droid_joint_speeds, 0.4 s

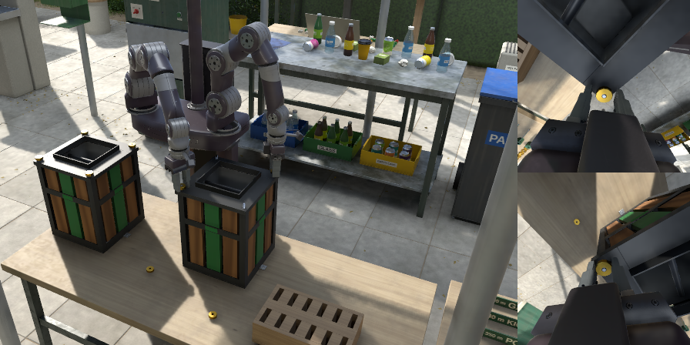R joints -53 34 26 79 0 42 164, 332 170 369, 0 0 -100, -93 36 0, 29. L joints 84 0 40 125 1 15 -141, 86 417 370, 0 -1 -100, -83 -55 0, 42. Torso joints 766. Base. Camera 1566 1045 1323, -78 -36 -51, -44 90 2

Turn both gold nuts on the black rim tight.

[0.00, 0.00, 0.00, 0.00, 0.00, 0.00, 0.00, 0.98, 0.01, 0.01, -0.03, 0.03, 0.00, -0.02, 1.89, 0.56, 0.000, 0.000, 0.000, 0.000]
